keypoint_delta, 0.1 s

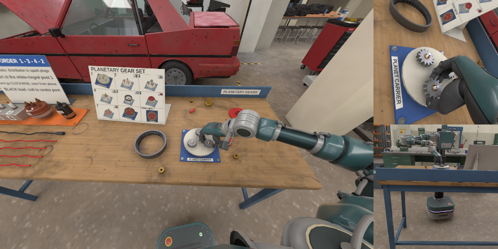R 101 493 329, -1 100 1, -77 -1 64, 38, tips 13 18 124, 26 70 125, 5 72 125, -10 43 56, -22 42 51. Base. Head -9 48. Camera 1390, 0 74 67, 100 0 0

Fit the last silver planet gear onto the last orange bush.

R500502502505500496499501502t501498500i499503500m501501500r500500500l500500500 B500500500
